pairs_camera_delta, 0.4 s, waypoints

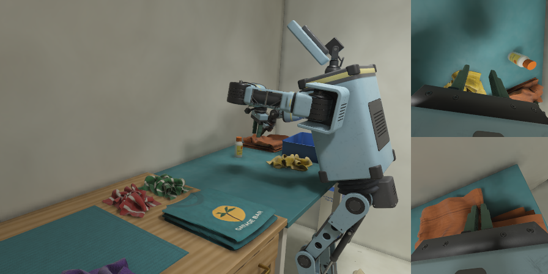R 392 -14 2310, -47 70 54, 71 -7 70, 8. L 278 -21 1736, -10 93 36, -26 -37 89, 46. Base. Camera 1381, 2 -97 -24

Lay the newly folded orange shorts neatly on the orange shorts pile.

R: position x=+0 y=+4 z=+1 grip=+18 | L: position x=+0 y=+0 z=+0 | base forward=+0 left=+0 turn_left=+0.0
